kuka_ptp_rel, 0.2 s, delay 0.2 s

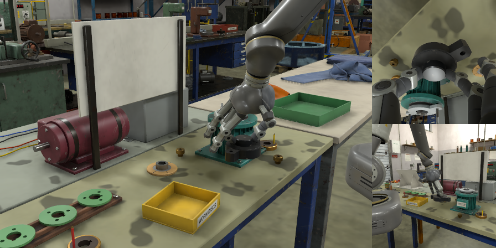R joints -8 15 38 130 -59 39 -11, 441 262 129, 35 -3 -94, 8 100 0, 41, tips 0 -33 175, 30 94 177, 0 31 178, -30 95 177. Torso joints 720. Camera -474 720 495, 91 -29 -31, -30 -95 1

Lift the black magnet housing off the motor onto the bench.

PTP_REL {A1 -2.76, A2 2.82, A3 -2.92, A4 0.41, A5 -5.46, A6 -1.58, A7 6.37}
GRIP(26.7)
